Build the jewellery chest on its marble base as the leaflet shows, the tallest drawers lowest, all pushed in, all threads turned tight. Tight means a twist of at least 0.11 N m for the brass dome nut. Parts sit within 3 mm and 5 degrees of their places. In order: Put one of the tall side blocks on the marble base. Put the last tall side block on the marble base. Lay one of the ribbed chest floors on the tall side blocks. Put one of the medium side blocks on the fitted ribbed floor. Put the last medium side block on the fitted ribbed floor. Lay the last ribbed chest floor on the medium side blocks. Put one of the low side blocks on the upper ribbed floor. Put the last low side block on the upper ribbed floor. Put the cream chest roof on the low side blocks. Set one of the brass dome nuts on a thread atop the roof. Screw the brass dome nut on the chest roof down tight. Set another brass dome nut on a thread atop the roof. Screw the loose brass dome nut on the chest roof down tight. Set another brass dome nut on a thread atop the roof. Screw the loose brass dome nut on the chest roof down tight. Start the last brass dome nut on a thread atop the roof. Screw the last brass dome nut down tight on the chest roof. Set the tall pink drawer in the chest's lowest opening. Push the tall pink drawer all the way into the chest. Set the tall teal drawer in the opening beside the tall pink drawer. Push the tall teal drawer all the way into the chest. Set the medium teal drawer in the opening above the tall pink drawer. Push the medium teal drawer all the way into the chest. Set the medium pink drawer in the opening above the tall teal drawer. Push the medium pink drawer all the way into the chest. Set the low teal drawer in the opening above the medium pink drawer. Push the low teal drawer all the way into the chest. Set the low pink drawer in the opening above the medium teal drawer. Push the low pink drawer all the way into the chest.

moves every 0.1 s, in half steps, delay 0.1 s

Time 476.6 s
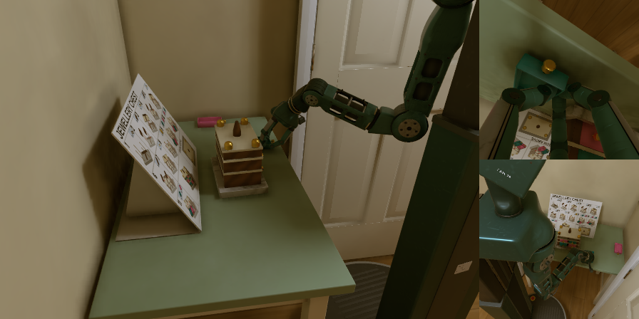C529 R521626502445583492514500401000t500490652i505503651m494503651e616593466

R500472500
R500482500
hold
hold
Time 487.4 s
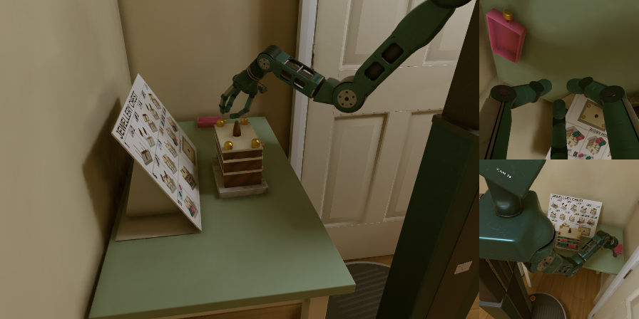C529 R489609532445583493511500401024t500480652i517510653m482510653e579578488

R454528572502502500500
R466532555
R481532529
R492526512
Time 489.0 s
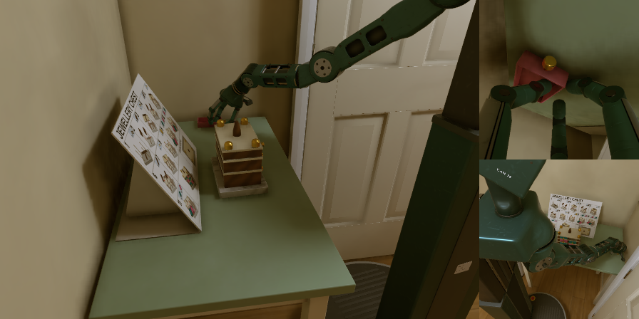C529 R478627549444583494510500400023t500480652i516509652m482510653e565562500

Ri503502501
Rt500502500i500500501m503498500
Rt500505500i498499501m505497500
hold
Rt500505500i498499501m505497500
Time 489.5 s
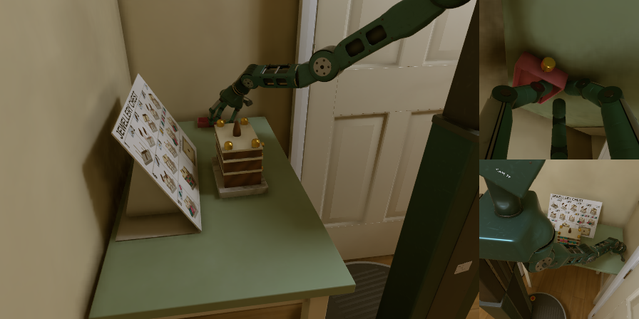C529 R478628549445583495510500400017t500482652i513508651m484509653e565561500

Rt500505500i498499501m505497500
Rt500505500i498499501m505497500
Rt500505500i497498501m505497500
Rt500500499i496498500
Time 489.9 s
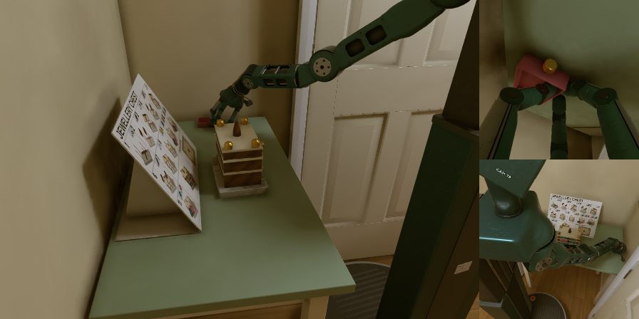C529 R478628549445583495510500400007t500488653i511506652m490506653e565561500

Rt500499500i495497500m501500499
Ri494497499
Rt500508497i492495495m510494494
Rt500521488i477487481m526485481
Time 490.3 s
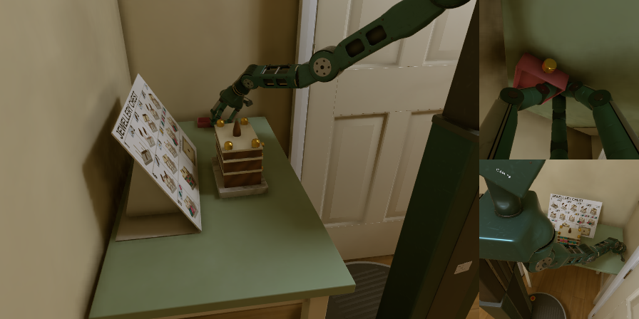C529 R478628549444583495510500400004t500487653i508505653m492505653e565562500

Rt500531478i466480465m536479466
Rt500533476i464479462m537479462
R500498500t500530479i467481466m535480466
R500484500t500524485i472484475m529483475
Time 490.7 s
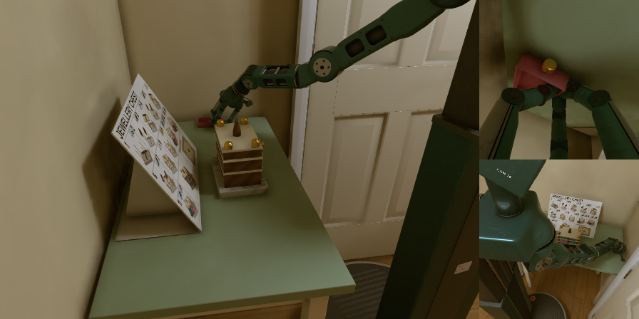C529 R478628549445583495510500400000t500490652i505503651m495503651e565562500

R500468500t500523486i474485477m528484477
R500466500
R500470500
R500482500
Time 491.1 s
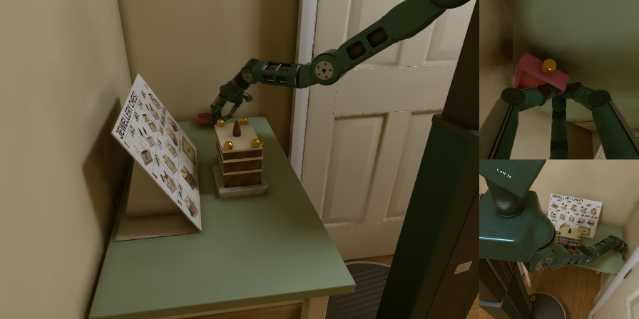C529 R478623549445583495510500400000t500490652i505503651m495503651e566564499

hold
hold
R508482492500500502500
R519462481
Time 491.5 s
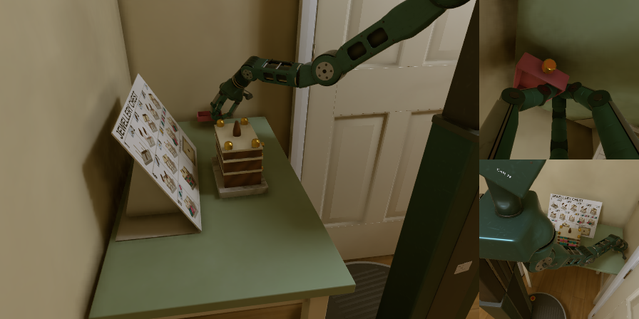C529 R478621549445583495510500400000t500490652i505503651m495503651e567564499

R539458459500498502500
R558464440500496504500t500526483i471483473m531482472
R570476428500494504500t500529480i468481468m534480467
R573482426500494504500t500532477i465480463m536479462
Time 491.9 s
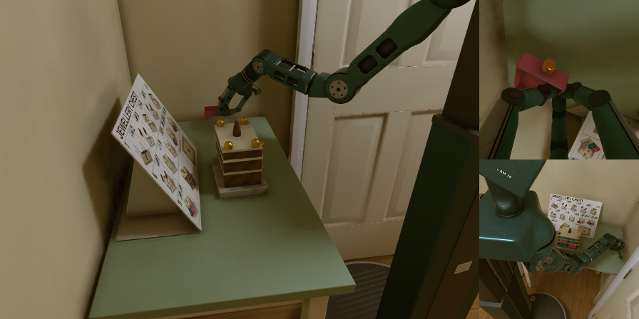C529 R488613539443582494511501401000t500490652i505503651m495503651e576575492

R575486424500494504500
R577486427500494504500
R577486427498494504500
R577486427498494506500
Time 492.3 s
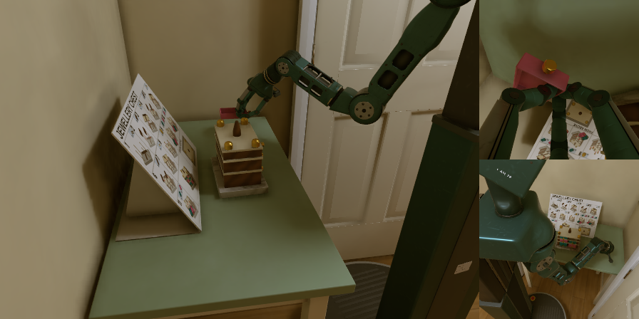C529 R504609523441580492515502401000t500490652i505503651m495503651e592587481

R575486426500494506500
R575484426500494506500
R571480424498492506500
R563476420498490506500
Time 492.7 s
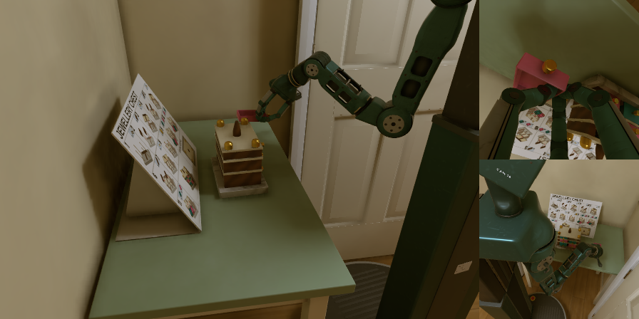C529 R520606508437577490519502402000t500490652i505503651m495503651e609592471

R551472414498490508500
R539470407498488510500
R535476405500490510500
R535486405500492508500
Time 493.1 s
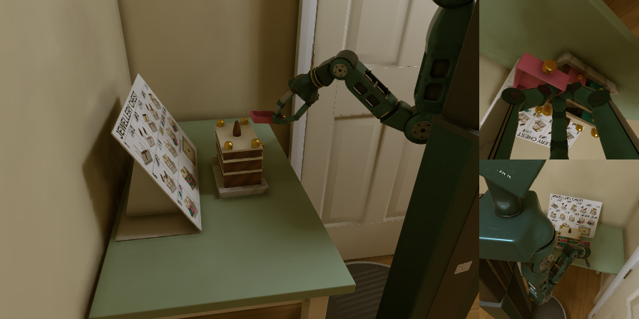C529 R530599489434573485526503403000t500490652i505503651m495503651e624593463

R529504413498492506500
R519520425498494504500
R502530450t500529479i467481467m534480466
R487528476t500524484i472484475m529483474
